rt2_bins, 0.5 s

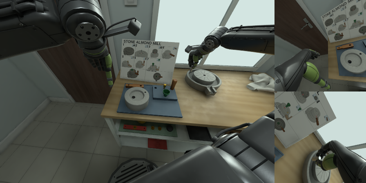R 471 -565 171, -7 -25 -97, 95 -31 1, 7, tips 16 35 124, 24 58 125, 7 57 125, -10 43 56, -22 42 51. L 425 -32 265, 0 0 -100, -100 0 0, 96, tips 15 12 123, 21 -106 124, 4 -106 125, -13 -107 122, -28 -104 102. Base. Camera 97 -32 478, 66 -25 -71, -36 -93 0

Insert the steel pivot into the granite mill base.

0 118 45 116 129 128 67 255 128 128 128 128 128 128 128 128 128 128 128 128 128 128 128 128 128 128 128 128 128 0 128 128 128 128 128 128 128 128 128 128 128 128 128 128 128 128 128 128
